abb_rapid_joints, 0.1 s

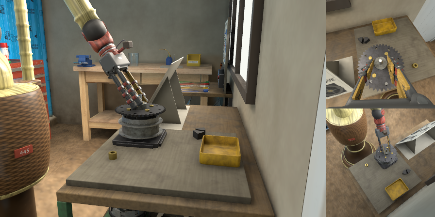R joints -41 -16 61 106 -99 19 -52, 472 260 156, 59 8 -80, 13 -99 0, 43. Torso joints 266. Base. Camera 1004 -463 353, -50 83 -25, 85 52 0
MoveAbsJ [-40.7,-16.2,61.1,106.1,-99.4,19.4,-52.2], vmax, fine, tool0;
g_MoveTo 42.6;
Set_torso [266.2];
Set_base [0.0,0.0,0.0];

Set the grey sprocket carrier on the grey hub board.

MoveAbsJ [-40.6,-16.1,58.9,107.6,-98.1,19.3,-53.7], vmax, fine, tool0;
g_MoveTo 29.4;
Set_base [0.3,0.0,0.0];
